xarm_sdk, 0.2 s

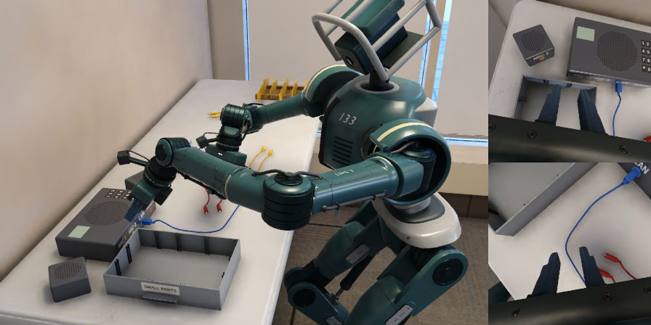R 422 -87 851, 31 25 -92, 64 -77 0, 30. L 632 54 909, 52 -26 -81, -45 -89 1, 26. Base. Camera 512 1042 1525, -13 -88 -46, -98 17 -4
right.set_servo_cartesian([422.0, -86.5, 851.2, 179.8, -23.5, 39.9])
right.set_gripper_position(232)
left.set_servo_cartesian([631.6, 54.2, 909.2, 179.6, -35.6, -26.3])
left.set_gripper_position(200)
base.move(0.0, 0.0, 0.0)

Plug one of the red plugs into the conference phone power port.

right.set_servo_cartesian([428.4, -111.7, 858.1, 179.7, -24.6, 48.9])
left.set_servo_cartesian([631.6, 54.2, 909.1, 179.6, -35.6, -26.2])
